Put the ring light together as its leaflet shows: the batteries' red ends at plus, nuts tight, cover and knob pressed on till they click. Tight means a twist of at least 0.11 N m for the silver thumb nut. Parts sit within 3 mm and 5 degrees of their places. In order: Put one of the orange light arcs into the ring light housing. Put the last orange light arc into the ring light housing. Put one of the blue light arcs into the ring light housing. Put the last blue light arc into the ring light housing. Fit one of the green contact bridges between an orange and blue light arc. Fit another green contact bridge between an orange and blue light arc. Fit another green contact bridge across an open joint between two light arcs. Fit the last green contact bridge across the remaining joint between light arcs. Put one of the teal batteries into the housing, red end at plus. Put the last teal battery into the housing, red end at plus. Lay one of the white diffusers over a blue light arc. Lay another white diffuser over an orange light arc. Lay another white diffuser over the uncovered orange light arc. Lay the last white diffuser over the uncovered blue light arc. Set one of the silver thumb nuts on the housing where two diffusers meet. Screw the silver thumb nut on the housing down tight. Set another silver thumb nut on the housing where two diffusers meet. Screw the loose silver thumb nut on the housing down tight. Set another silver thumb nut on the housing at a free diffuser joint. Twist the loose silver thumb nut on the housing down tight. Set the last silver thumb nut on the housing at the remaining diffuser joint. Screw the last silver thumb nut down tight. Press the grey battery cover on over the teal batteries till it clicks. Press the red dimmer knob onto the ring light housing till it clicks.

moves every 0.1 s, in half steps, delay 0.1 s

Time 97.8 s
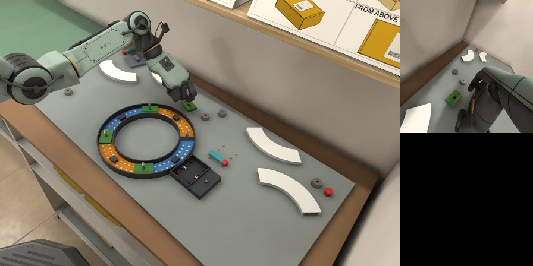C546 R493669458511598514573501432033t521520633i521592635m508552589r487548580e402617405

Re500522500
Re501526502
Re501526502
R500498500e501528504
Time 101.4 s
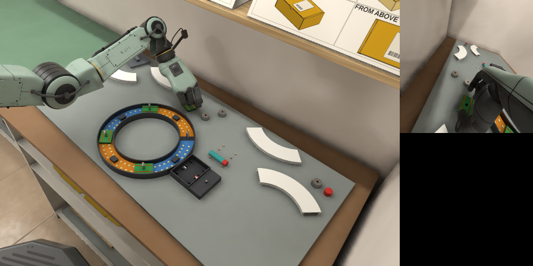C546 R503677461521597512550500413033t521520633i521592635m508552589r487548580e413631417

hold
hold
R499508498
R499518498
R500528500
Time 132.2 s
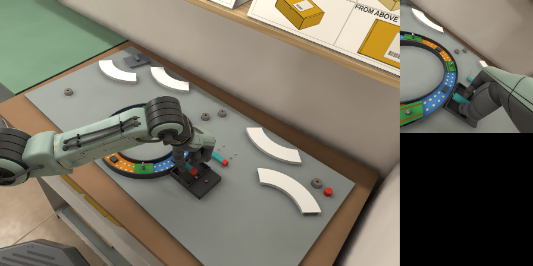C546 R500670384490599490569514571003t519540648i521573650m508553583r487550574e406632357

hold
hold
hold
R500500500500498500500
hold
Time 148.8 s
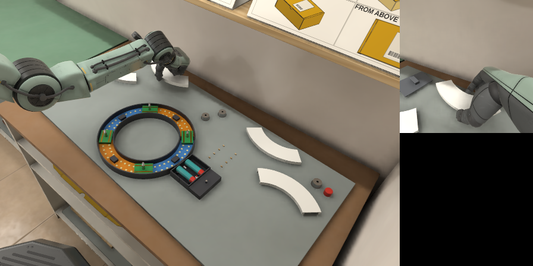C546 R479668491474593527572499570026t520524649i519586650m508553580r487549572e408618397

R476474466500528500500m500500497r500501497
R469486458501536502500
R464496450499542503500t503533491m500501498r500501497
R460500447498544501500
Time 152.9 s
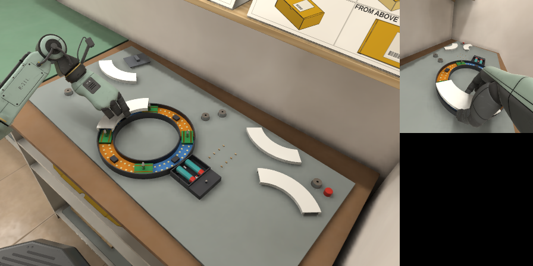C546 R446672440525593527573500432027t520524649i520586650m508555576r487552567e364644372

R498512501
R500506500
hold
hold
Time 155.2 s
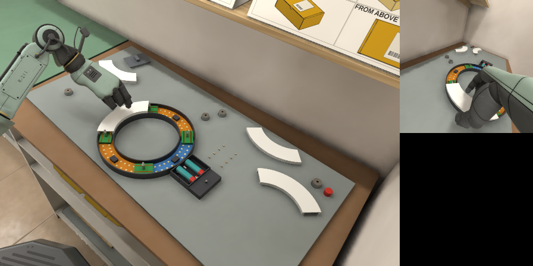C546 R443665449515595527587500451037t519517649i520595650m508552589r487548579e366643376

R488498564491450504500
R488500564491448504500
R486500565490448502500
R487500567491448499500
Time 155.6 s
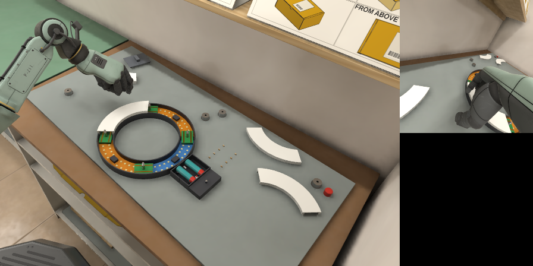C546 R440665463503597522599500488037t519517649i520595650m508552589r487548579e369641381

R485500568491450499500
R484498566491450499500
R484498566490448497500
R484500566490448497500
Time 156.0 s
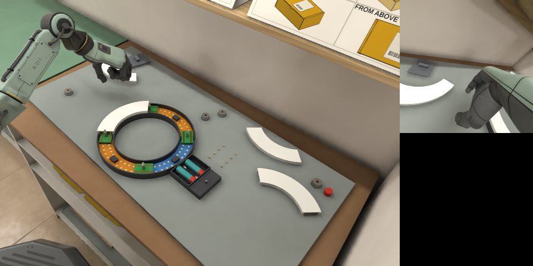C546 R436665478496599514596500527037t519517649i520595650m508552589r487548579e372638388

R483500568492450497500
R483500568492450495500
R484500564493450494500
R484502560493454494500
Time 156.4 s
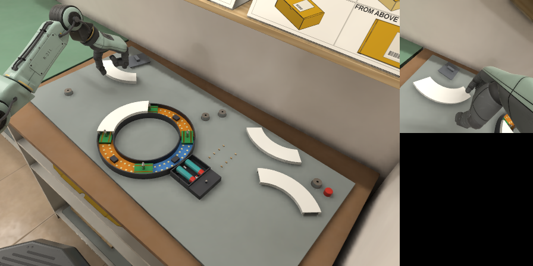C546 R433665492497600504579500562037t519517649i520595650m508552589r487548579e376634396

R488512547496464495500
R491520533499474496500
R494528519499484498500
R498530507
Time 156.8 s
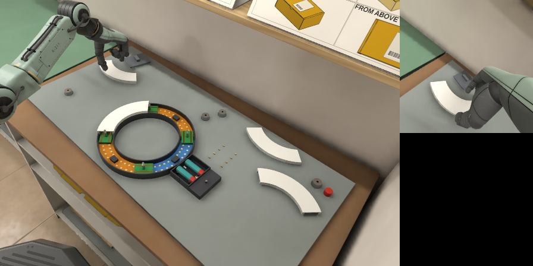C546 R430668502500600499561501580037t519517649i520595650m508552589r487548579e378631401

R500522500502498499500
R500512500
R500504500
hold
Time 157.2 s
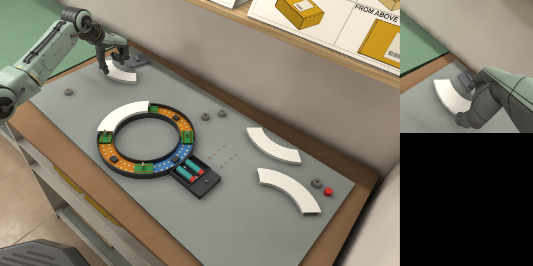C546 R430672502500600500559500581037t519517649i520595650m508552589r487548579e378631400

hold
R498506501500502500500
R496516501
R496526500500502500500
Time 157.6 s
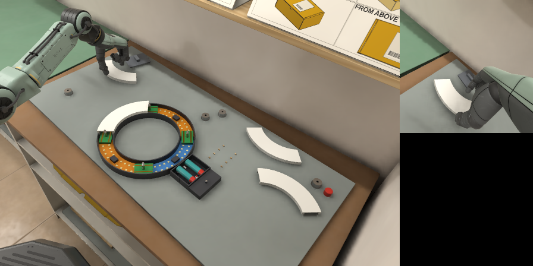C546 R430674502500600500560500580037t519517649i520595650m508552589r487548579e377632400

R496532500500504500500
R498524501
R498512501
hold
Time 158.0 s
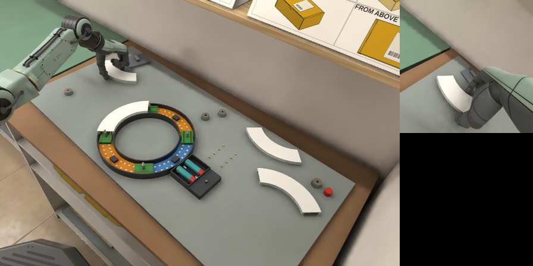C546 R429679502500600500561500579037t519517649i520595650m508552589r487548579e377632399

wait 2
Rt500501500i500498500
Rt500505500i500495500
hold
Rt500504500i500495500
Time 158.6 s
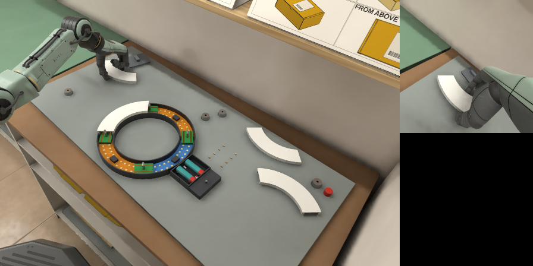C546 R429679502500600500561500579033t520520649i520592650m508552589r487548579e377632399

Rt500504500i500495500
Ri500495500
Rt500499500i500498500
Rt501511498i501488497m500500498r500500498
Rt502522495i503477494m500500496r500500496
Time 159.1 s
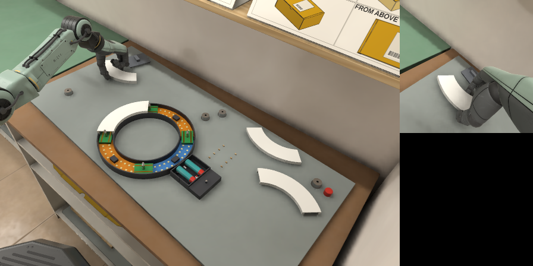C546 R429679502500600500561500579028t519523649i520588650m508552589r487548579e377632399

Rt502531492i504471492
Rm500500496r500500496
R500490500t502530492i504471492m500500496r500500497
R501478497m500500496r500500497
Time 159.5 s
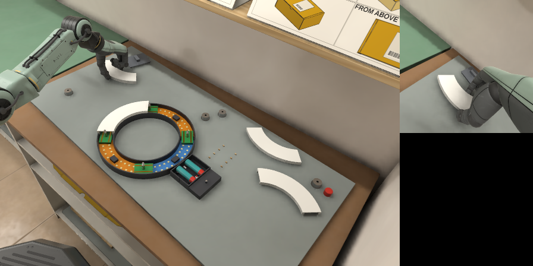C546 R429679502500600500561500579026t519524648i519587649m508552583r487548574e377632399

R503454490i505470492m500500496r500501497
R505438474
R510442443m500500496r500501497
R515460411500502500500
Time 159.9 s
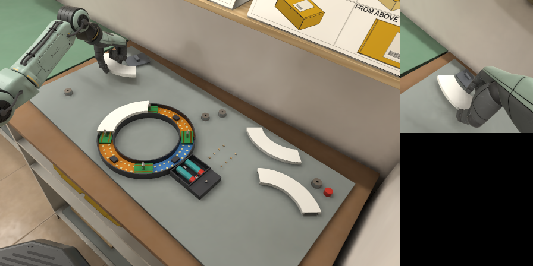C546 R431667496500600500561499579026t519525648i520587650m508552579r487549570e377634396

R520480390500504500500m500501498r500501498
R522494376498504501500
R522500372498504501500m500502499r500502498
R522502372498504501500
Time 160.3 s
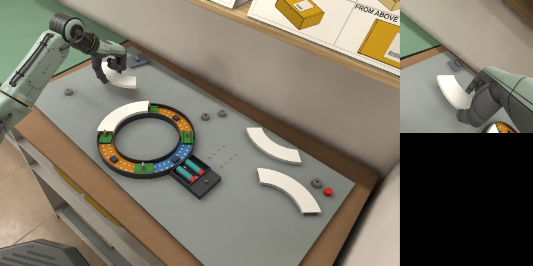C546 R435664470501600501563498577026t519525648i520587650m508553576r487551568e372641379

R522502372496504501500
R523502369496504501500
R523502369498504501500
R522502372498504501500
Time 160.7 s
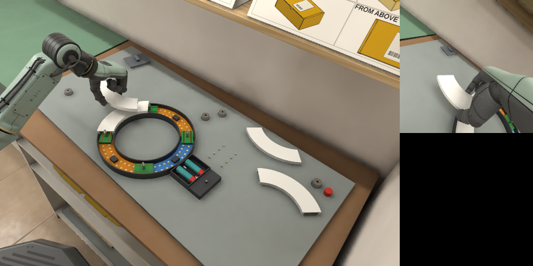C546 R440665441500600501566499576027t519525648i520587650m508554576r487552567e366645363

R522500372498504501500
R522500372498504501500
R522502376496504501500
R522502383496504500500
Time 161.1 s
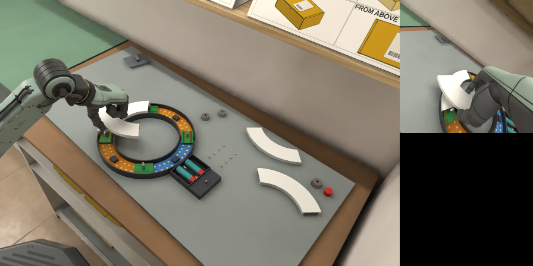C546 R445665413500600501568499574027t519525648i520587650m508554576r487552567e358646355

R517502404
R512504431498502501500
R506510459
R504514481
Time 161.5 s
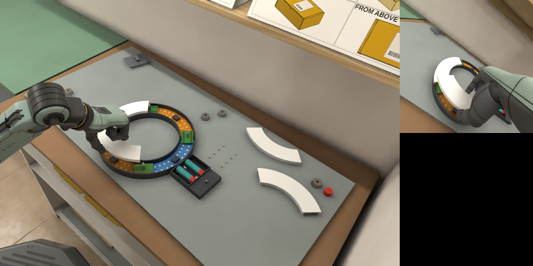C546 R447666398500600501569499573027t519525648i520587650m508554576r487552567e355647353

R502510495
R500506500
R500502500
hold
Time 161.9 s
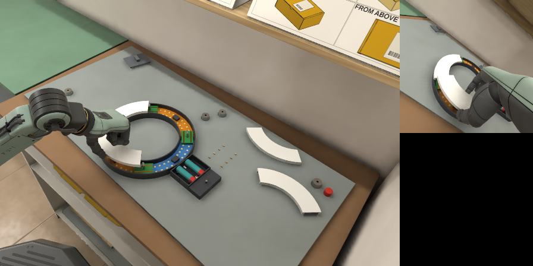C546 R447667397500600500569500573027t519525648i520587650m508554576r487552567e355647353

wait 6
Rt504530492
hold
hold
R497502499
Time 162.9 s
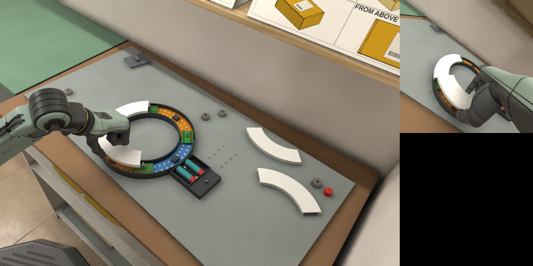C546 R448667397500600500569500573027t520524648i520587650m508554576r487552567e355647353

R497506499
R499508498
R500512500
R500518500
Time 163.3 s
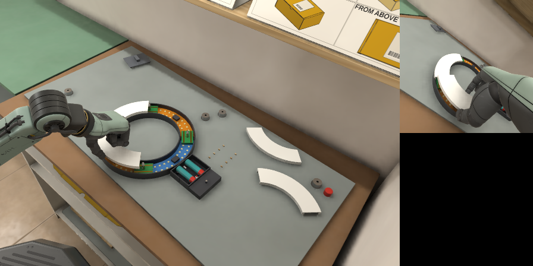C546 R447669397500600500569500573027t520524648i520587650m508554576r487552567e354647352

R500522500
R500522500
R500518500
R498512501
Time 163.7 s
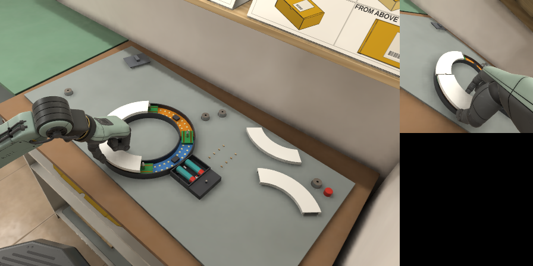C546 R447673397500600500569500573027t520524648i520587650m508554576r487552567e352647352

R500506500
hold
hold
Rt501523495i503477495
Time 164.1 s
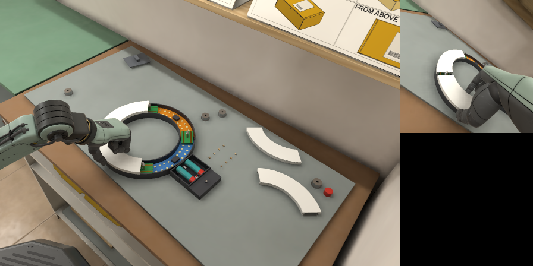C546 R447675397500600500569500573027t520524648i520587650m508554576r487552567e352647352

Rt500508499i501492499
Rt500499500i500501500
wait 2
Rt500499500i500500499
Rt500498500i500502500
Rt500494500i500506500m500499504r500498504
Rm500498508r500497507
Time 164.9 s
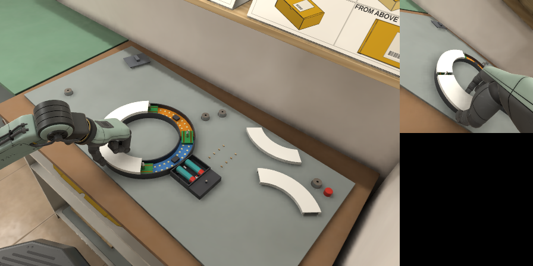C546 R447675397500600500569500573032t520521649i520590650m508554576r487552567e352647352

Rt500497500i500503500m500498509r500497508
R500498500m500500507r500499507
R500490500t499501500m500500505r500500505
R500480500r500500503
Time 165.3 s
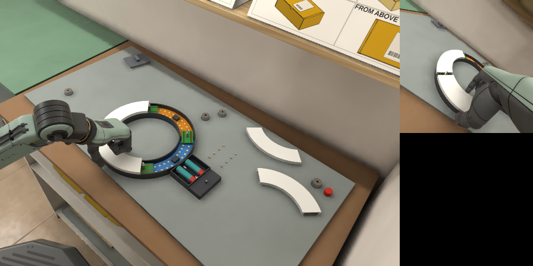C546 R447675397500600500569500573037t520517649i520595650m508552586r487548576e352647352

R500464500m500500502r500500502
R498454501
R500466500
R500484500
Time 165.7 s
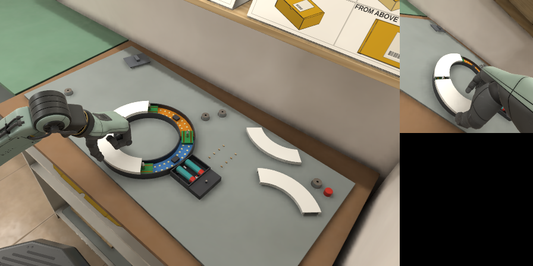C546 R447666397500600500569500573037t519518649i520595650m508552589r487548579e355647353

hold
hold
hold
B499500502
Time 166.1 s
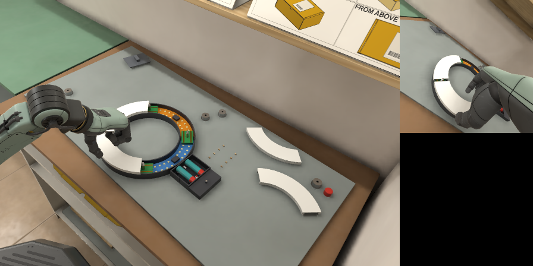C546 R447665397500600500569500573037t519518649i520595650m508552589r487548580e356647353

B498500509
B495500518
B492500528
B490500536
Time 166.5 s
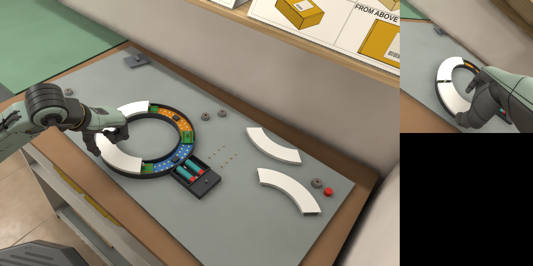C546 R443665400500600500565500576037t519518649i520595650m508552589r487548580e354647351

B489500544
B487499551
R499500503 B485499556
B484499559
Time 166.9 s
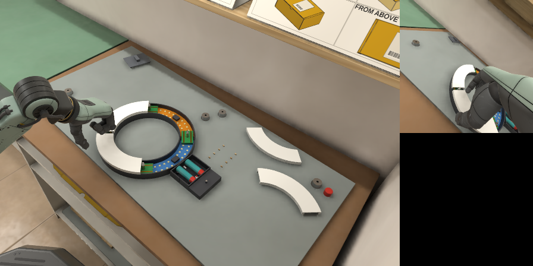C546 R431665408500600500553500585037t519518649i520595650m508552589r487548580e350647346

B484499561
B483499563
R500500500 B483499563
B484499561
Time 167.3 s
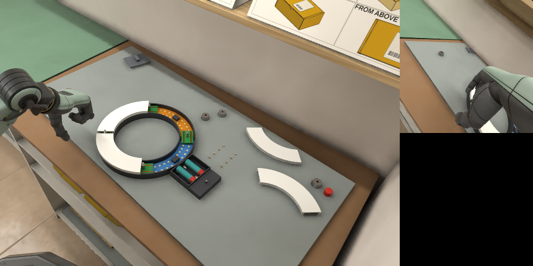C546 R416665414500600500537500593037t519518649i520595650m508552589r487548580e347647341

B485499557
B486499553
B487499547
B489499540
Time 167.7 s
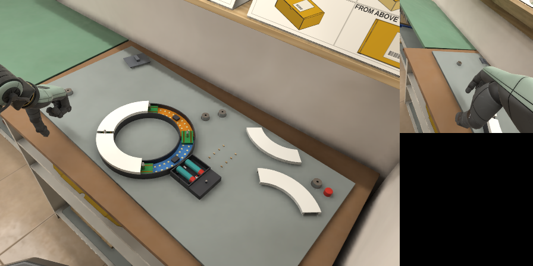C546 R398665418500600500519500598037t519518649i520595650m508552589r487548580e344647332

B491500532
R502500499 B494500523
B496500514
hold
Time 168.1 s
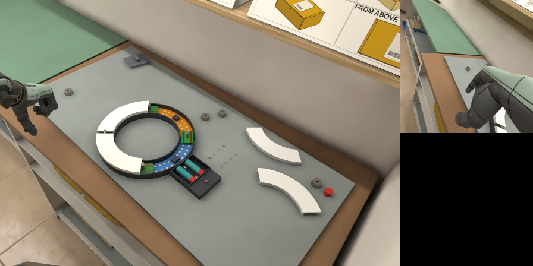C546 R391665419500600500512500599037t519518649i520595650m508552589r487548580e344647329

B498500494
B494500483
R502500499 B490500472
B487500462
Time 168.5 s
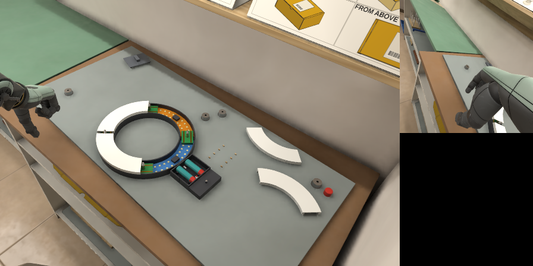C546 R397665415500600500516500599037t519518649i520595650m508552589r487548580e346647327

R503498497502502499500 B484500454
B481501447
B480501442
B479501440
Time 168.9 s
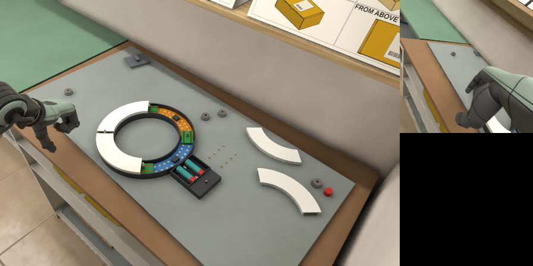C546 R416665398500600501532499595037t519518649i520595650m508552589r487548580e351647319

B478501439
R500500500 B478501439
B479501442
B481501446
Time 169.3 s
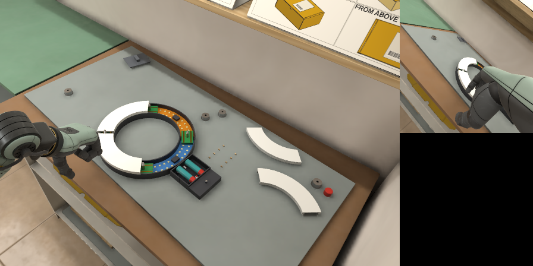C546 R434665375500600501549499587037t519518649i520595650m508552589r487548580e356647310

B483501453
B486501462
B490500472
R499500503 B494500482
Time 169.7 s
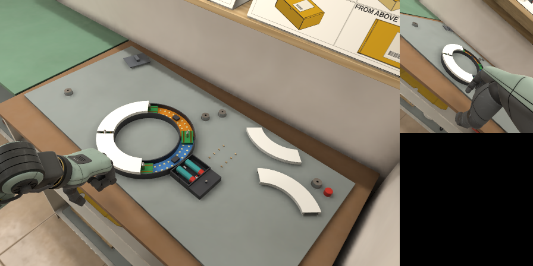C546 R444665358500600501559499580037t519518649i520595650m508552589r487548580e358647303

B497500492
B501500495
R499500503 B505500489
B509500479
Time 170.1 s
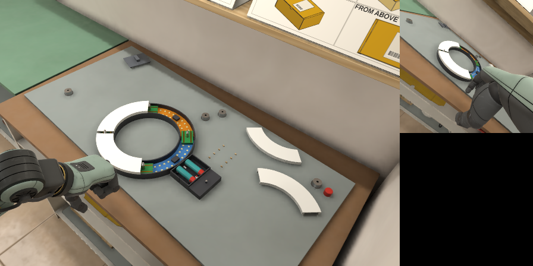C546 R446665356501600501562499578037t519518649i520595650m508552589r487548580e359647303

B513500469
R502500499 B517500461
B519499454
B521499447
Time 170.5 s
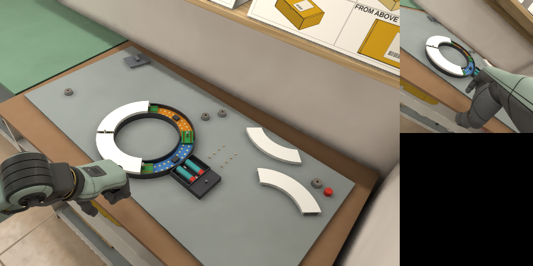C546 R456665352501600500571499571037t519518649i520595650m508552589r487548580e363647310

B524499443
B526499440
R502502499 B526499437
B526499436
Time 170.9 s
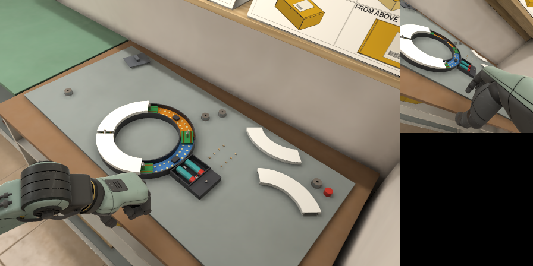C546 R469665343501600500583499556037t519518649i520595650m508552589r487548580e370647318

B526498437
B525499439
B523499445
B520499450
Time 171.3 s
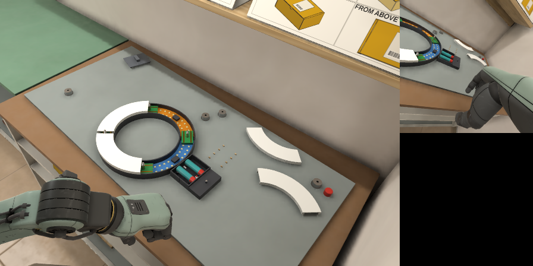C546 R481665331501600500592499540037t519518649i520595650m508552589r487548580e379647326

R498498501 B518499456
B515499464
B512499472
B508500481
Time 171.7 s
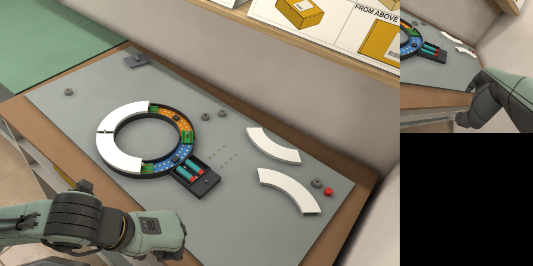C546 R487665323501600500595499530037t519518649i520595650m508552589r487548580e384647329

R500500500 B504500491
R498500501
hold
hold
